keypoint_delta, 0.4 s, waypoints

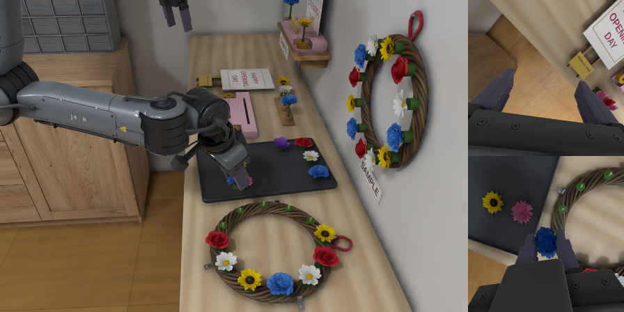R 10 544 607, 28 93 22, 62 0 -79, 31. L -188 467 1317, 15 99 -1, 64 -11 -76, 94. Base. Camera 644, 0 62 78, 100 0 0

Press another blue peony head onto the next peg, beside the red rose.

R470522440507500495499500501 L500500499 B500500500
